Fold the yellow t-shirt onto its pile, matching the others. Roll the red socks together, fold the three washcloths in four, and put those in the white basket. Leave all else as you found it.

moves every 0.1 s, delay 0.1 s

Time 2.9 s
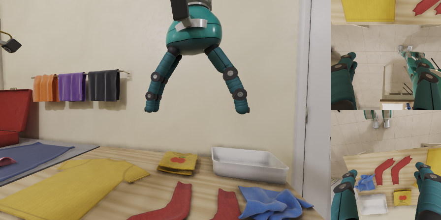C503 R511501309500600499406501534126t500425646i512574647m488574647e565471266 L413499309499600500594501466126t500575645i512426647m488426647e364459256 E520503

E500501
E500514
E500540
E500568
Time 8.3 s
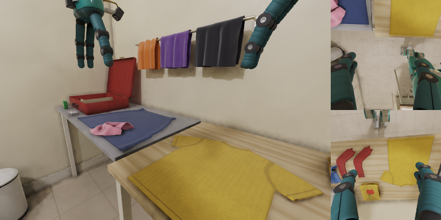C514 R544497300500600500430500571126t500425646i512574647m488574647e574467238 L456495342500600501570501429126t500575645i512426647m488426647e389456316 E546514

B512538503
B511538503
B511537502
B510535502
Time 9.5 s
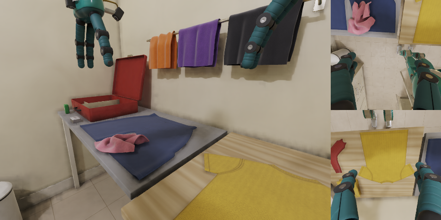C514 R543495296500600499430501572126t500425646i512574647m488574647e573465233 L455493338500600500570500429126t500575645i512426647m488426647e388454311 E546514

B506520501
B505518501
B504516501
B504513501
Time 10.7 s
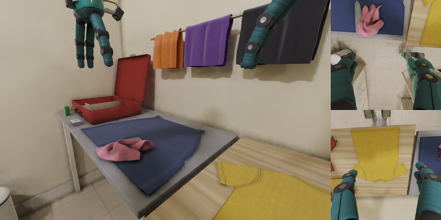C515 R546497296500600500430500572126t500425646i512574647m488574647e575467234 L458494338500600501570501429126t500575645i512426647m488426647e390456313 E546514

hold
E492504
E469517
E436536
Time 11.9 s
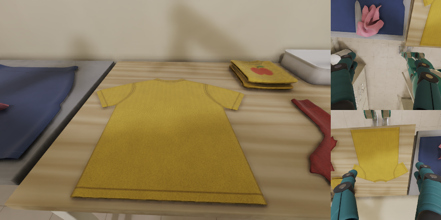C540 R487483308500600500400500502126t500425646i512574647m488574647e551453285 L394481276499600500600501499126t500575645i512426647m488426647e365442211 E501540

hold
hold
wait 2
R500502500 L500502500
R500510501499500500500e499513506 L500508501499500500500e498513507
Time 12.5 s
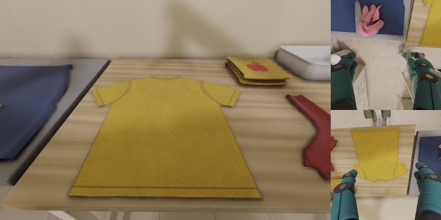C541 R485483308500600500400500499126t500425646i512574647m488574647e550453286 L393481274499600500600501501126t500575645i512426647m488426647e365442207 E500540

R500519503498500500500e500524513 L500517502498500500500e494533515
R500527503498500500500e503529519 L500524503498500500500e493552521
R500525502e505525519 L500526502499500500500e494555518
R500523499500500500500e504523516 L500525499e496542509
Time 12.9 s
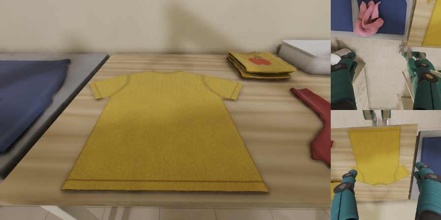C541 R486485311500600497400500500126t500425646i512574647m488574647e552454293 L394482278500600497600500500126t500575645i512426647m488426647e364447216 E500540

R500518498e503519513 L500520498e498527503
R500515499e501517511 L500516499e499520501
R500515500e501517510 L500516500500500500500e500519500
R500516500501500500500e501517509 L500516500e500520500
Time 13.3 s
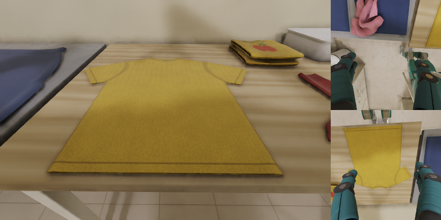C540 R483485310500600497400500500126t500425646i512574647m488574647e550456299 L391482276499600498600501501126t500575645i512426647m488426647e360454217 E500540

R500516499e501517508 L500516499501500500500e500520500
R500515499e500516507 L500516499e500519499
R500515499501500500500e500517506 L500517499e500518499
R500515499e500516505 L500516500e500518499
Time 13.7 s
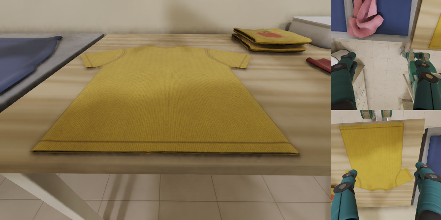C540 R482483313500600498400500500126t500425646i512574647m488574647e549453305 L390480279499600499600501501126t500575645i512426647m488426647e359452220 E500540

R500512499e500514505 L500513500501500500500e500518500
R500507499501500500500e498511504 L500508499e500516501
R500501500 L500502499
R500498500
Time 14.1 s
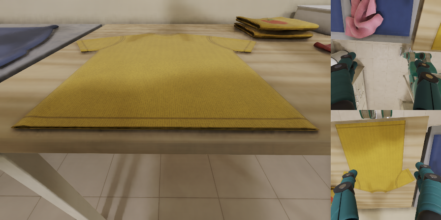C539 R479478318500600500400500500126t500425646i512574647m488574647e546451313 L387476284499600500600501501126t500575645i512426647m488426647e356452226 E500540

hold
L501502500500500500500
hold
hold
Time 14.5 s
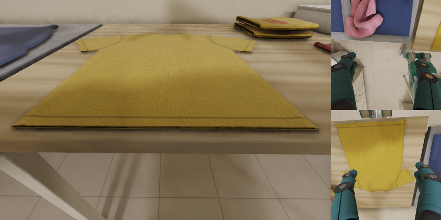C539 R479478318500600500400500500126t500425646i512574647m488574647e546450313 L387476284499600500600501501126t500575645i512426647m488426647e356451226 E500540

hold
L499502501500500499500
L499503502500499499500
L499503503500499498500e499506502
L500504504500499498500e499507503
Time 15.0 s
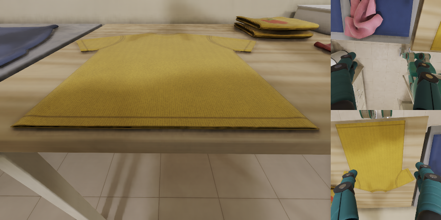C539 R479478318500600500400500500126t500425646i512574647m488574647e546450313 L387476285501600500600499502126t500575645i512426647m488426647e356451226 E500540

R500501500 L500506505500498497500e499507502
L500507506500498496500e499508502
L501507507501498496500e499511504
L501509508500497496500e499512505
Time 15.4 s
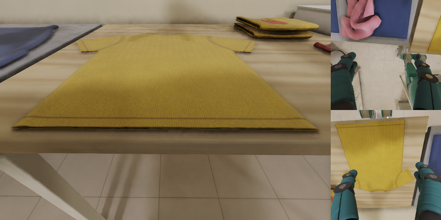C539 R479478318500600500400500500126t500425646i512574647m488574647e546451313 L387480287506600501600494505126t500575645i512426647m488426647e356456227 E500540

L502510510500497495500e500510508
L503511511500498495500e500511509
L503511512500498495500e500513510
Re501502500 L504512514500498494500e500515511
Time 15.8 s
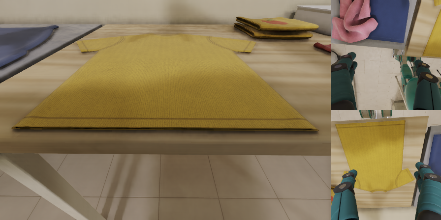C539 R479478318500600500400500500126t500425646i512574647m488574647e546451313 L389484292514599500599486509126t500575645i512426647m488426647e356461231 E500540

L507512515500498494500e501515512
L509513516500498494500e502514514
L510514517499499494500e503515518
L512512520499499495500e503513518
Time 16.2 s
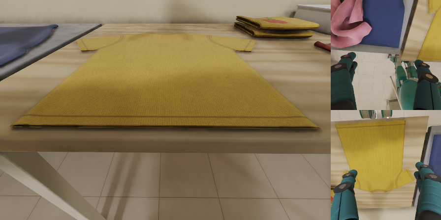C540 R481474315500600500400500500126t500425646i512574647m488574647e549446309 L395485297523597500597477510126t500575645i512426647m488426647e358463235 E500540

L514513520499499495500e504512520
L516512521499500495500e505514521
L518512522499501495500e506511523
L520511522499501496500e507508524
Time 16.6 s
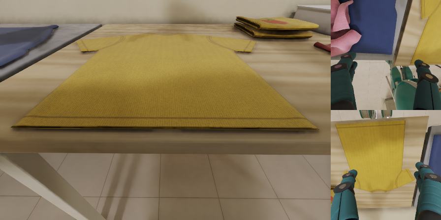C539 R479478318500600500400500500126t500425646i512574647m488574647e546451313 L399494308529596498595471512126t500575645i512426647m488426647e358471245 E500540

L521510522499501497500e509508527
L523508523499502498500
L525507522499502498500
L525506521499502499500e511499527
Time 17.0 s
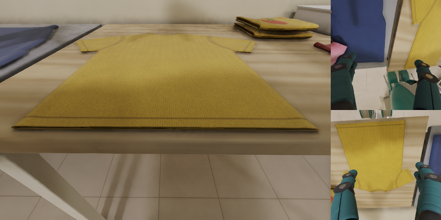C539 R479478318500600500400500500126t500425646i512574647m488574647e546451313 L409498318533594495594468510126t500575645i512426647m488426647e362474257 E500540

L525505521499503501500e512496528
L525503520499503502500e514494529
L525501519500503502500e513493525
L524500519501502502500e514489525
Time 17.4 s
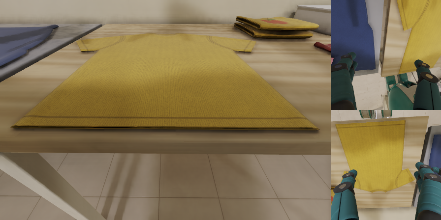C539 R479478318500600500400500500126t500425646i512574647m488574647e546451313 L420500327531595491595469506126t500575645i512426647m488426647e367473269 E500540

L523500518500502503500e513488522
L521498516501502505500e514485522
L519497515501502505500e514485520
L517497514501502505500e513484517
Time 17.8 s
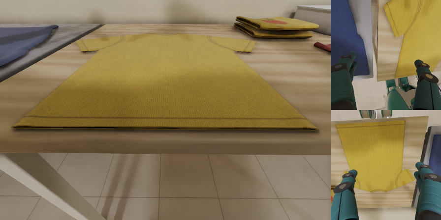C539 R479478318500600500400500500126t500425646i512574647m488574647e546451313 L429500334525596491597475503126t500575645i512426647m488426647e373468280 E500540

L515496513502502506500e513483516
L514495513503501506500e514483516
L511494512503500506500e511483511
L509494510502500506500e511482510
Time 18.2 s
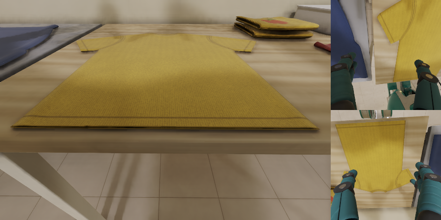C539 R479478318500600500400500500126t500425646i512574647m488574647e546451313 L435498340516598493599484500126t500575645i512426647m488426647e379460288 E500540

L508494509502500506500e511482509
L506494509503500505500e510484508
L504494509503500505500e508487506
L503495507502500504500e508489506
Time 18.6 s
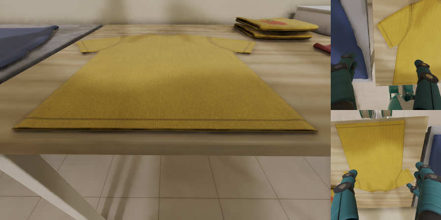C539 R479479318500600500400500499126t500425646i512574647m488574647e546451313 L438496344507600496600493499126t500575645i512426647m488426647e384453292 E500540

L503494506502500504500e506488503
L502495505502500503500e506488503
L501497504501500503500e504492502
L501498503501500502500e503495502
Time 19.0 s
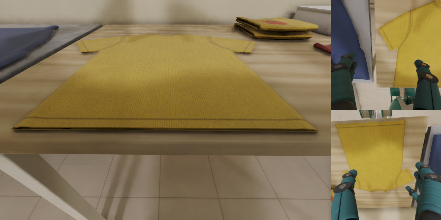C539 R479478318500600500400500500126t500425646i512574647m488574647e546451313 L439493347502600499600498499126t500575645i512426647m488426647e387448294 E500540

hold
L500498500
hold
hold
Rt500501500i500499500m500499500 Lt500499500i500501500m500501500
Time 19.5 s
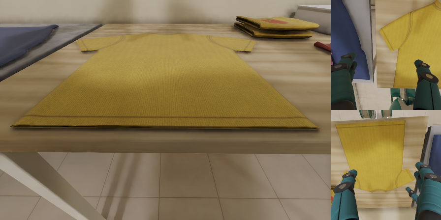C539 R479478318500600500400500500126t500425646i512574647m488574647e546451313 L439492348500600500600500499126t500575645i512426647m488426647e388446294 E500540

R499501499t500509500i500491500m500491500e501497500 L500500501t500491500i500509500m500509500
R498501497t500512500i500488500m500488500e502493499 L500501501t500488500i500512500m500512500
R498502495t500511500i500489500m500489500e502492499 L501502501t500489500i500511500m500511500
R497503494t500508499i500490499m500490499e502493499 L502503502t500491500i500511500m500511500
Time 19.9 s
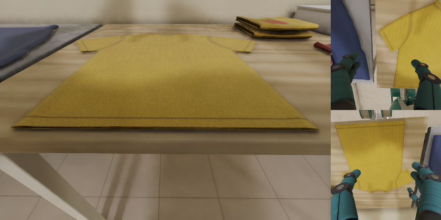C539 R478478317500600500400500500112t500435646i512564647m488564647e547450313 L439493348500600500600500499113t500566646i512436647m488436647e388446294 E500540

R496506493t500507500i500489500m500489500e499497500 L502506502t500493500i500511500m500511500
R494505491t500506500i500489500m500489500e499494499 L502504503t500494500i500511500m500511500
R493507488t500506500i500488500m500488500e498493499 L502506503t500494500i500511500m500511500
R492507487t500507500i500489500m500489500e499489498 L503506504t500494500i500511500m500511500
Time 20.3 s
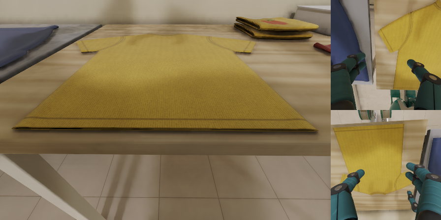C539 R476481314500600500400500499092t500443646i512552647m488552647e547448313 L440495349500600500600500499092t500557646i512448647m488448647e389447295 E500540

R493511487t500508500i500489500m500489500e499493499 L503510503500500501500t500493500i500511500m500511500
R492509486t500508500i500488500m500488500e498489498 L503507505t500492500i500511500m500511500
R492511486t500508500i500488500m500488500e496491498 L503510503t500491500i500512500m500512500
R492508487t500509500i500488500m500488500e496494498 L503506504t500491500i500512500m500512500
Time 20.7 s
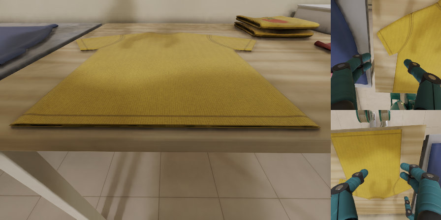C540 R475481304500600500400500500070t500452646i512538647m488538647e548439308 L444494348500600500600500499071t500549646i512461647m488461647e393445294 E500540

R493513487t500509500i500489500m500489500 L502511503t500491500i500512500m500512500
R493512488t500509500i500495500m500495500 L502509504t500491500i500506500m500506500
R493512489t500512500i500495500m500495500 L502509503t500489500i500506500m500506500
R493512489t500512500 L503509503t500488500
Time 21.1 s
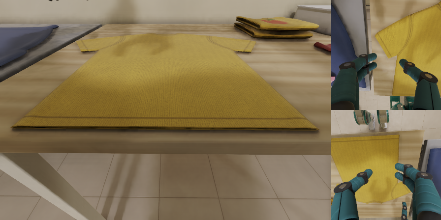C539 R470490302500600500400500500049t500462646i512528647m488528647e543443311 L442502352500600500600500499049t500538646i512472647m488472647e392450298 E500540

R494513489t500503499i500496499m500496499 L503509503t500497499i500504499m500504499
R494513490500501500500t500512497i500489497m500489497 L502508503t500488496i500511497m500511497
R494513491t500504499i500497499m500497499 L502509502t500497499i500502499m500502499
R495513491t500513497i500492498m500492498 L502509502t500488497i500506498m500506498
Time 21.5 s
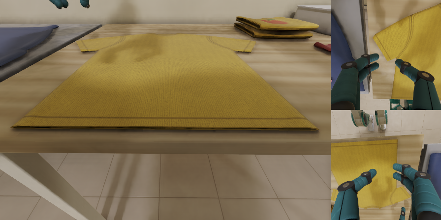C539 R467496297500600500400500500031t500473644i512521645m488521645e540446311 L444506354500600500600500499031t500527644i512479645m488479645e393452299 E500540

R495514491t500499501i500505501m500505501 L501509502t500501502i500495502m500495502
R495513491 L501509502i500495501m500495501
R496513492t500495502i500506502m500506502 L502509502500499500500t500504502
R496514493 L502509501
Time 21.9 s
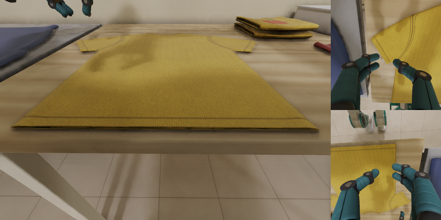C539 R465501293500600500400500500030t500475645i512523646m488523646e537449311 L444510354500600500600500500032t500525645i512477646m488477646e393454299 E500540

R496515493 L501509501
R496514493 L500510501
R497514494 L500510501
R497515495 L501509501
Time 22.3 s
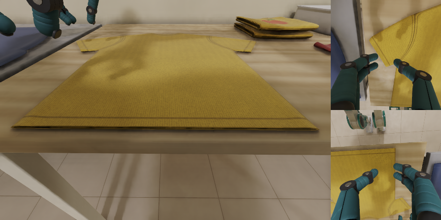C539 R463508290500600500400500500034t500474645i512525647m488525647e535452311 L445515355500600500600500500034t500526646i512475646m488475646e394456300 E500540

R497516495 L501509501
R498517495e496506499 L501509501
R498517496 L501509501
R498515496 L501509501
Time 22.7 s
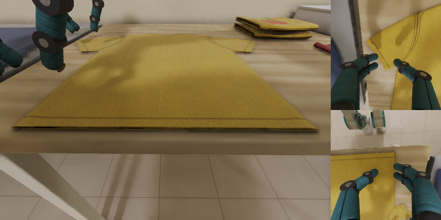C539 R462515288500600500400500500034t500474645i512525647m488525647e533456311 L445519355500600500600500500034t500526646i512475646m488475646e394458300 E500540

R498514497 L500508500
R499512498 L500507500
R500510498 L500506500
R499508498 L500504500
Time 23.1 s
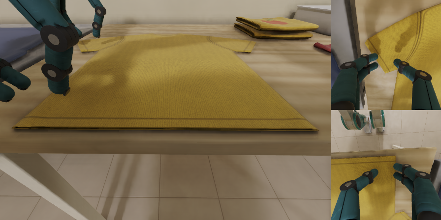C539 R462521287500600500400500500034t500474645i512525647m488525647e532459311 L445522355500600500600500500034t500526646i512475646m488475646e395460300 E500540

R499506499 L500502500
R500504500 L500502500
hold
R500500500
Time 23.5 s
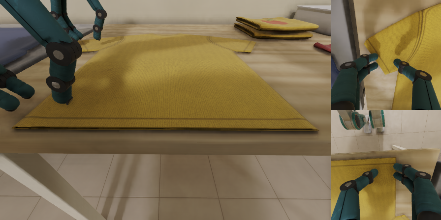C539 R462523286500600500400500500034t500474645i512525647m488525647e532461310 L445523355500600500600500500034t500526646i512475646m488475646e395461300 E500540

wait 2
R500501500 L500501500
R500502500 L500502500
R500503500 L500503500
R500503500 L500503500
R500503500 L500503500
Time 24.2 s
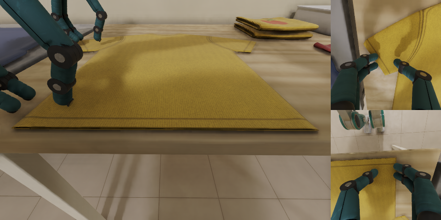C539 R462524286500600500400500500034t500474645i512525647m488525647e532462310 L445524355500600500600500500034t500526646i512475646m488475646e395461300 E500540

R500503500 L500503500
R500503500 L500504500
R500503500 L500504500
R500503500 L500504500
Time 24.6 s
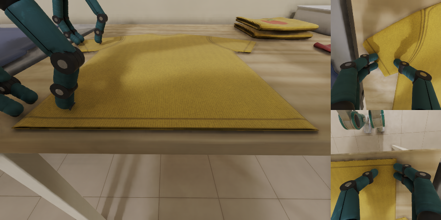C539 R462525286500600500400500500034t500474645i512525647m488525647e532462310 L445526355500600500600500500034t500526646i512475646m488475646e395462300 E500540

R500503500 L500503500
R500503500 L500503500
R500503500 L500504500
R501503500t500502499i500498499m500498499 L500504500t500496499i500502500m500502500
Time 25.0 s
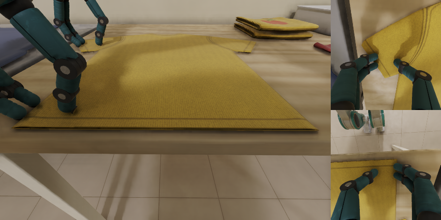C539 R462527286500600500400500500034t500474645i512525647m488525647e532463310 L445527356500600500600500500034t500526646i512475646m488475646e395462300 E500540

R501503501t500508498i500493498m500493498 L501505500t500488496i500508498m500508498
R502503501t500517495i500487496m500487496 L502504500t500479492i500516495m500516495
R502503500t500525489i500480493m500480493 L502504500t500471486i500523492m500523492
R502502500t500526487i500478492m500478492 L502503500t500477489i500520493m500520493
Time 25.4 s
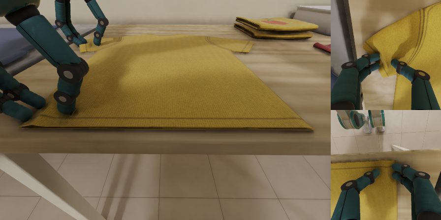C539 R462528286500600500400500500022t500481644i512519645m488519645e532464311 L446527356500600500600500500018t500516642i512481644m488481644e395463301 E500540

R502501500t500517492i500484495m500484495 L503501500t500487494i500513496m500513496
R502502500t500509497i500490497m500489497 L503501500t500492498i500509498m500508498
R502503500t500507499i500493498m500492498 L503502500t500495499i500507498m500506499
R503503500t500508497i500491497m500491497 L502503500t500492498i500510497m500508498
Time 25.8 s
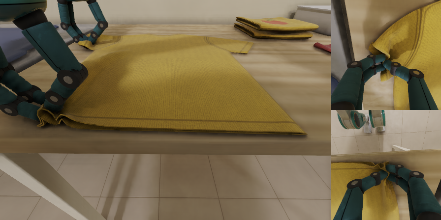C539 R463529286500600500400500500000t500495638i512508642m488508643e533464311 L447528356500600500600500500000t500503638i512491642m488492642e396463301 E500540

R503504500t500508498i500492498m500491497 L502504500t500493498i500509497
R503504500t500513494i500486495m500486495 L503504500t500487494i500514495m500513495
R504503500m500486494 L503504500
Rt500516491i500483492m500482492 L503504500t500485492i500517493m500515494
